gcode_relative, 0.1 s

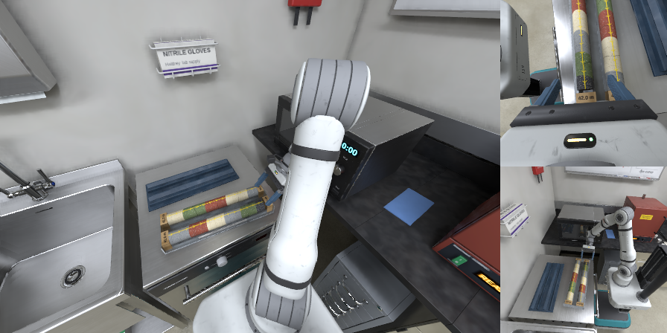R 373 -148 117, 7 62 -78, 100 -9 1, 91. Base. Camera -3 111 673, 65 -35 -67, -47 -88 0

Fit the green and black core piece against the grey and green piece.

G91 G1 X-0.1 Y-0.8 Z15.8 A-0.1 B-0.1 C0.0 S104.8
